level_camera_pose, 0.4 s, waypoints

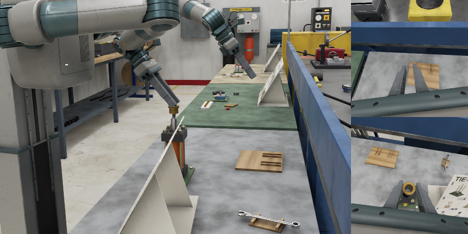R -13 284 1418, 60 78 -15, -23 -1 -97, 38. L 293 228 1644, 58 82 -1, -1 0 -100, 20. Base. Camera 561, -1 23 97, 100 3 0
R497571605560578485477499403038 L573557661558582499499500400020 B500500500

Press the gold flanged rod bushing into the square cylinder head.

R496580605560578486477499403028
